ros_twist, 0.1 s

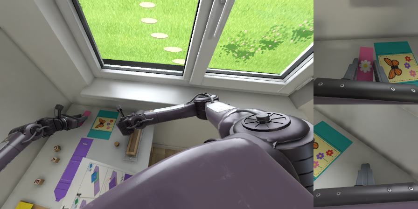R 537 -73 807, 65 -15 -75, 2 -98 21, 0. L 675 167 823, 48 -53 -70, -74 -68 0, 36. Base. Camera 120 -36 1473, 51 -30 -81, -50 -86 0

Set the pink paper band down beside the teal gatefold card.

right_twist: {linear: {x: 0.000, y: 0.000, z: 0.000}, angular: {x: 0.00, y: 0.00, z: 0.00}}
right_gripper: {position: 0.001}
left_twist: {linear: {x: -0.002, y: 0.001, z: -0.115}, angular: {x: 0.00, y: 0.00, z: 0.00}}
left_gripper: {position: 0.034}
cmd_vel: {linear: {x: 0.000, y: 0.000}, angular: {z: 0.00}}
